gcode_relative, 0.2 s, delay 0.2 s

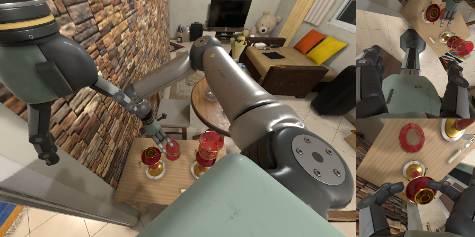R 495 -212 257, -15 -10 -98, -98 -7 16, 42, tips 0 -30 129, 23 103 129, 0 29 130, -23 102 130. L 336 -28 671, 0 0 -100, 0 -100 0, 126, tips 0 76 145, 23 -74 147, 0 -74 147, -23 -74 147. Base. Camera 117 -51 861, 52 -42 -74, -63 -78 0

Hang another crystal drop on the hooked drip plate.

T1 G91 G1 X-8.9 Y-51.9 Z-18.7 A1.7 B1.0 C3.5 S42.4
